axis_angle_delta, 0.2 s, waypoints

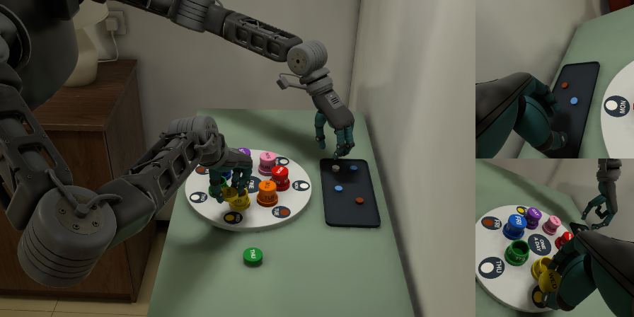R 406 -49 81, -1 -1 -100, 63 78 -1, 34, tips 15 21 124, 24 70 125, 7 70 125, -10 41 59. L 634 130 79, 0 0 -100, -70 71 0, 33, tips 15 -23 124, 24 -71 125, 7 -71 125, -10 -40 66. Base. Camera 493 -952 799, -6 82 -57, 100 7 -1

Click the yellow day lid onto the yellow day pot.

right position: 1.5 3.2 -0.4; rotation: 0.00 0.00 -1.00 0.5; gripper: 1.9; thumb: 0.0 0.6 -0.1; index: 0.0 -0.4 -0.1; middle: 0.0 -0.2 0.0; ring: 0.0 0.0 0.0
left position: 1.9 1.7 -2.6; gripper: 3.3; thumb: 0.0 0.0 0.0; index: 0.0 0.0 0.0; middle: 0.0 0.1 0.0; ring: 0.0 0.0 0.1
base: 0.0 0.0 0.0
